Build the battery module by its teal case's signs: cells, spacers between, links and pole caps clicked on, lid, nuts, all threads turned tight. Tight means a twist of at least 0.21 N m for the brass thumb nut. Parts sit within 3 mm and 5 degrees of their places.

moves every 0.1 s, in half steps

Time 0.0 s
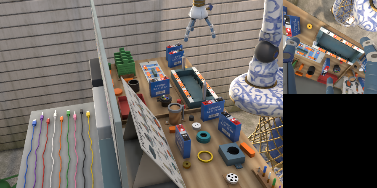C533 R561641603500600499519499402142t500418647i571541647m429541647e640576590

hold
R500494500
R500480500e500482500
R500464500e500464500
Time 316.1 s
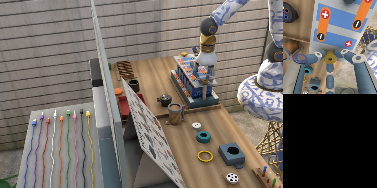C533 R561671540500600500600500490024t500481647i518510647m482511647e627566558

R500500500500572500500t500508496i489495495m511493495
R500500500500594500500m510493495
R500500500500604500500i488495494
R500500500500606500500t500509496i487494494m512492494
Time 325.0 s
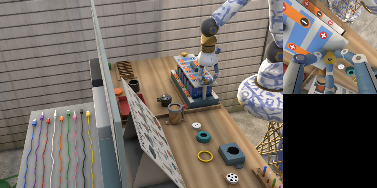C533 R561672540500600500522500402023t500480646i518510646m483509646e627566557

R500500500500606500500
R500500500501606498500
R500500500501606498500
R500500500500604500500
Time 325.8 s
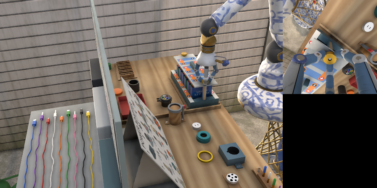C533 R561672540500600500403500475023t500481646i517510646m483509646e627566556

R501500498500606500500
R500500500500606500500
R500500500500606500500
R500500500500606500500
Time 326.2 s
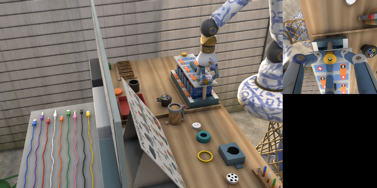C533 R561672540500600500413500550023t500481646i517510646m483509646e627566555

R500502500500606500500
R500502500500606500500
R500500500500606500500
R500500500500606500500
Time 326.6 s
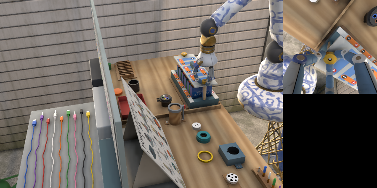C533 R561672539501600500473500596023t500481646i517510646m483510646e627566555

R500502500500604500500
R500502500500604500500
R500500500500606500500
R500500500500606500500
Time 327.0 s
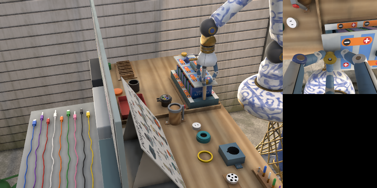C533 R561672539501600500548500588023t500481646i517510646m483510646e627566554

R500502500500602500500
R500502500500584500500
R500500500500562500500
R500500500500534500500
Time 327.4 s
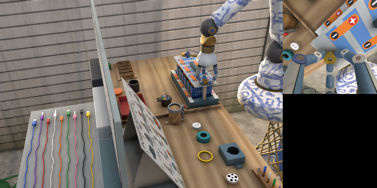C533 R561672539500600499587500550023t500481646i517510646m483510646e628566554

Rt500510496i488494494m511492494
R500500500502502501500t500508497i490495496m509493495
hold
R500502500500500500500
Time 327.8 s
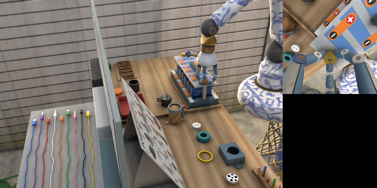C533 R561672539500600500588500548024t500481646i518511646m483509646e628566554

Rt500506498i492496497m507495497
R500500500500498500500t500502499i497499499m502498499
R500498500500494500500t500499500i501500500m499500500
R500500500500488500500t500499500i501501500m499501500
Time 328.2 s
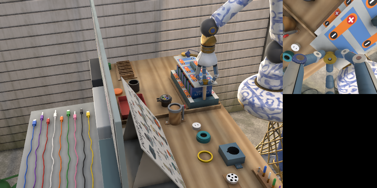C533 R561672540500600500587500550026t500479647i519511647m482510646e628566554

R500502500500478500500t500498500i502501500m499501500
R500502500500460500500t500498500i502501500m498501500
R502500501500440500500t500494500i505502500m495503500
R502500501500418500500t500493500i506503500m495504500
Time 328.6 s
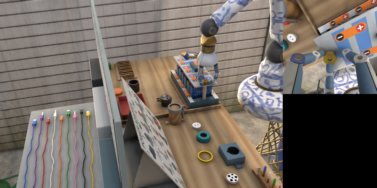C533 R561672540500600500565500576033t500475647i521513646m479512646e628566554

R500500500500404500500t500494500i506503500m496503500
R500500500500398500500t500497500i503501500
R500500500500396500500t500501500i501500500
R500500500500394500500
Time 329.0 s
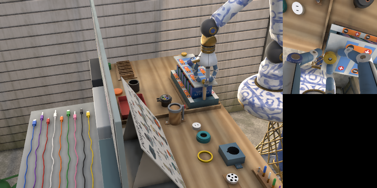C533 R561672539500600500495500600040t500472647i525515646m476514646e628566554

R500500500500396500500
R500500500500396500500
R500500500500396500500i499500500
R499500502500396500500
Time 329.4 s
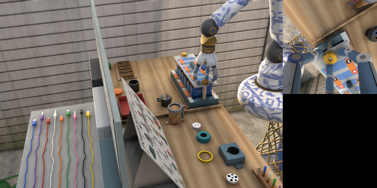C533 R561672540500600500428500569040t500473647i525514646m476514646e628566555

R500500500500396500500
R500500500500396500500i499499500
R500500500500394500500m500500501
R500500500500394500500
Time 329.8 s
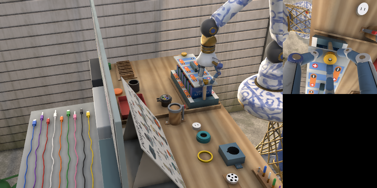C533 R561672539500600500400500499039t500473647i524514646m476514647e628566555

R500500500500396500500
R500500500500398500500m500501500
R498502499500396500500m500501500
R500502500500394500500
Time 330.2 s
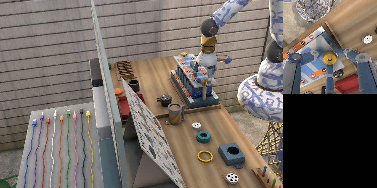C533 R561672540500600500428500431038t500473647i524514646m476513647e628566555

R500500500500394500500e497500510
R500500500500396500500
R499500502500396500500m500501500
R500500500500396500500
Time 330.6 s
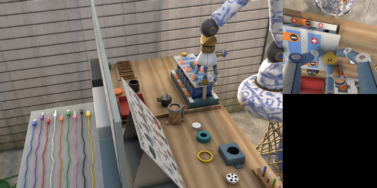C533 R561672540500600500495500400038t500473647i524514646m476514647e627566557

R501500498500396500500
R500500500500396500500
R500500500499398502500t500503500i498499500m502499500
R500500500499410502500t500505500i496498500m504497500
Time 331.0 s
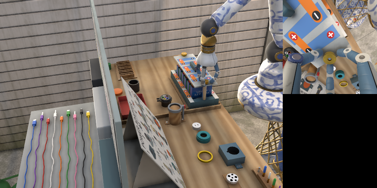C533 R561672540500600500564500423036t500474647i523513646m477514647e627566557

R500500500500428500500t500505500
R500500500500456500500t500505500i496498500m504497500
Rt500505500i496498500m504497500
R500500500t500505500m504498500
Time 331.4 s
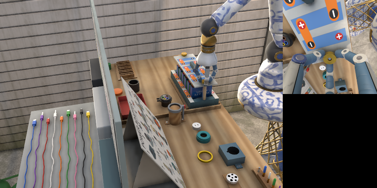C533 R561672540500600500582500443027t500479647i519511646m481511647e627566557

Rt500499500i496498500m501500500
R500502500500504500500t500502499i500499500m502499499
R500502500500514500500t500508496i492495496m510494495
R500500500501528498500t500516493i484491491m518489490
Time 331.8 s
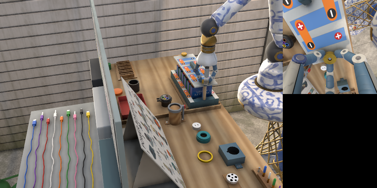C533 R561672540500600500578500437024t500480646i518510646m482511646e627566557

R500500500501548498500t500521489i476487485m525485484
R502500501500562500500t500520490m523485485
R502500501500570500500
R502500501500572500500
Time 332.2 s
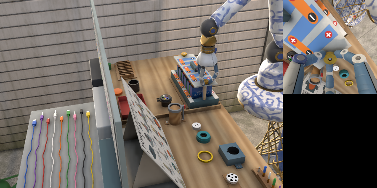C533 R561672540500600500543500410022t500481646i517510646m483509646e627566557

R503500499500572500500m523487486
R503500499498572499500
R503500499498570499500
R503500499500570500500
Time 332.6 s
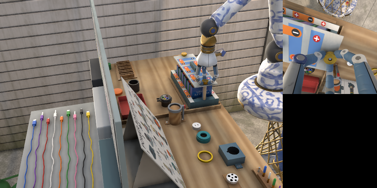C533 R561672540500600500493500400022t500481646i517510646m483509646e627566557

R503500499500570500500
R501500498498572499500
R501500498498572499500
R501500498500570500500
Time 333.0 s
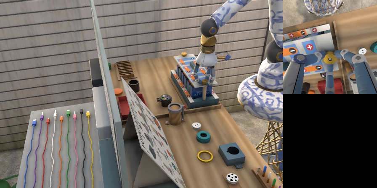C533 R561672540500600500444500417022t500481646i517510646m483510646e627566556

R501500498500572500500
R501500498498572499500
R501500498498572499500
R501500498500570500500
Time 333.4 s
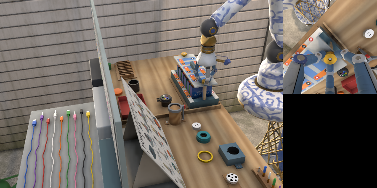C533 R561672540500600500410500456022t500482646i517510646m483510646e627566556

R501500498500570500500
R501500498500570500500
R501500498500572500500
R501500498500572500500
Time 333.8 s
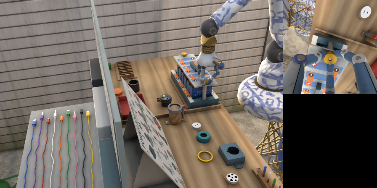C533 R561672540500600501400500506022t500482646i517509646m484510646e627566555

R499502497499572502500
R498502499499572502500
R498502499500572500500
R499502497500572500500t500518491i475490485m520484486
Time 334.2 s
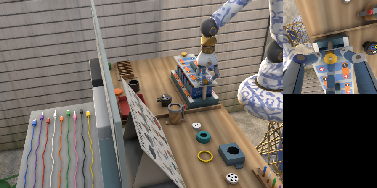C533 R562672540501600501416500555022t500482646i520507646m486512646e627566555

R499502497499572502500i473492485m518483487
R496502498499570502500
R496502498500554500500i472494485m516480487
R498502499500536500500
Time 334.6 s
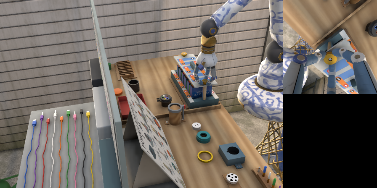C533 R561672539500600500447500585021t500482646i519503645m488515645e627566555

R500500500500526500500t501518491i472499486m515476487
R499500502500524500500
R499500502500524500500t501518491i471501486m513473486
R501500503499524502500t501518491i471503486m513472486
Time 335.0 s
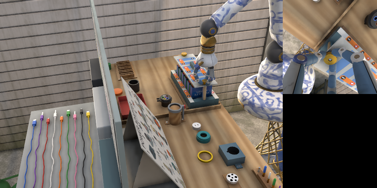C533 R561672539500600501462500592021t500482646i519503645m488515645e627566555

R501500503499526502500t501518491i470504486m512471486
R501500503500526500500
R500500500500494500500t501518491i470505486m512469485
Rt501518491i470506486
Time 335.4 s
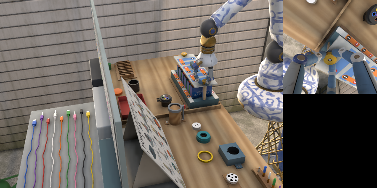C533 R561672539500600501465500594021t500482646i518504645m486514646e627566555

Rt501518491
Rt501518491
Rt501518491
Rt501513494i479499491m513480490
R502498501t500504498i494500498m504494498
Rt500499500i500501500m499500500
R502496501t500499500i501501500m498500500
R502492501t500498500i501502500m498500500
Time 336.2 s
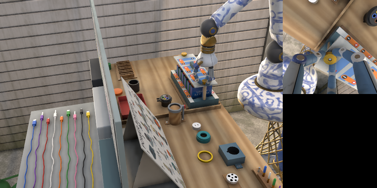C533 R561672539500600500465500594025t500480646i520504646m485516646e627566555

R502480501t500498500i501502500m498500500
R499464502i500502499m498501500
R499442502t500492500i505507500m492502500
R498424499t500489500i508509501m489502500
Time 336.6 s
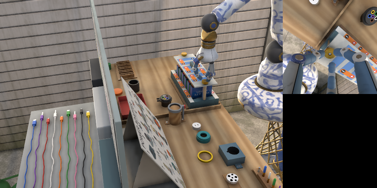C533 R561665540500600500465500594030t500477646i521507645m482516646e631565555

R500412500i507509501m490501500
R500416500
R500436500m496500500
R498458499498500499500i501502500
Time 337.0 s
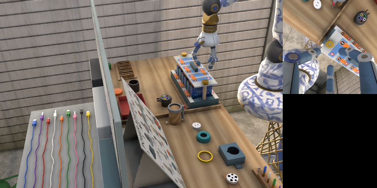C533 R561648540499600500465500594048t500468646i528515646m473517646e638564556

R498480499
hold
hold
hold
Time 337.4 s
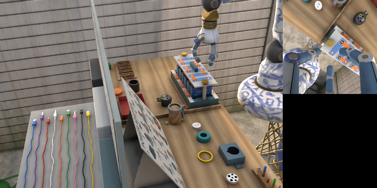C533 R561645539500600499465501594050t500467646i529516646m471517646e638564556

hold
Rm500499500
hold
hold
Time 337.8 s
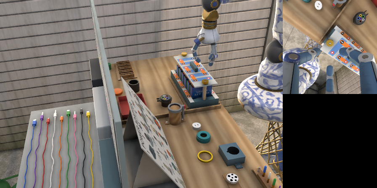C533 R561645539500600499465501594050t500467646i529516646m471517646e638564556

hold
hold
hold
hold
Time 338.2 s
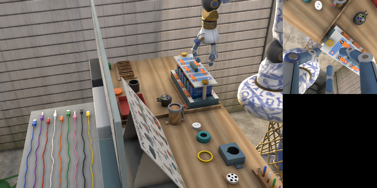C533 R561645539500600499465500594050t500467646i529516646m471516646e638564556

done
